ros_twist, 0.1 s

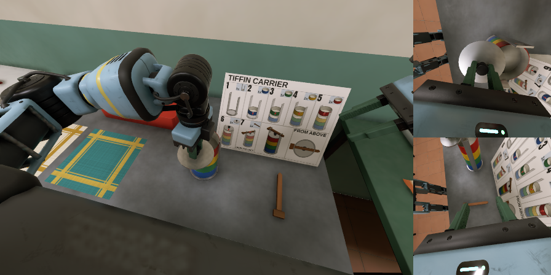R 500 -248 293, 0 64 -77, 100 0 0, 60. L 402 110 205, 0 1 -100, 98 -18 0, 24. Base. Head 14 50. Camera 160 18 564, 62 16 -77, 24 -97 0

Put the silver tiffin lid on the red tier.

right_twist: {linear: {x: 0.000, y: 0.000, z: 0.000}, angular: {x: 0.00, y: 0.00, z: 0.00}}
right_gripper: {position: 0.060}
left_twist: {linear: {x: 0.034, y: -0.014, z: -0.001}, angular: {x: 0.00, y: 0.00, z: 0.00}}
left_gripper: {position: 0.000}
cmd_vel: {linear: {x: 0.000, y: 0.000}, angular: {z: 0.00}}
head: {pan: 0.00, tilt: 0.00}
